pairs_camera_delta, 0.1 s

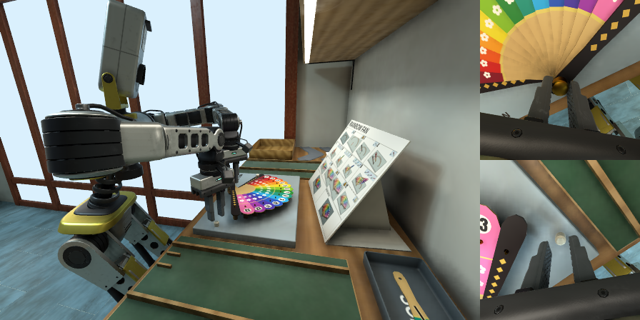R -66 148 610, 5 96 28, -71 23 -67, 24. L -28 74 806, 4 96 28, -86 17 -48, 20. Base. Camera 1186, -4 -96 -27

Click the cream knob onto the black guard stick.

R: position x=+0 y=+0 z=+0 rotation rx=+0.0 ry=+0.0 rz=+0.1 | L: position x=+0 y=+0 z=+0 rotation rx=+0.0 ry=+0.1 rz=+0.0 grip=+12 | base forward=+0 left=+0 turn_left=+0.0
